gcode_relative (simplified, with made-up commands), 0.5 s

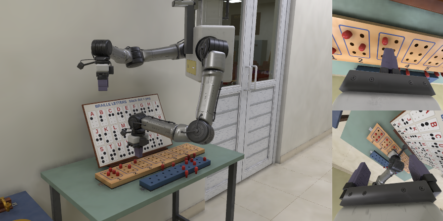R 541 177 397, 0 0 -100, 0 -100 0, 94. L 385 152 50, 0 0 -100, -82 -57 0, 0. Base. Camera 457 1499 581, -15 -96 -22, -99 15 1

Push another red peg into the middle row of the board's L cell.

T2 G91 G1 X-78.2 Y38.4 Z1.6 A0.0 B0.0 C0.0 S26.0
